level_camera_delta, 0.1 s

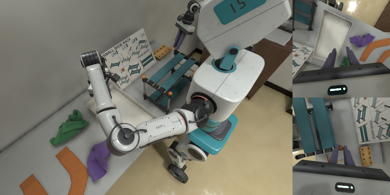R 195 699 935, -28 95 -15, -48 0 87, 20. L -202 641 443, 0 100 1, -19 1 -98, 42. Base. Camera 960, -2 81 58, 100 2 0

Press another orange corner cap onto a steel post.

R500512500500500500480 L500500500 B500500500
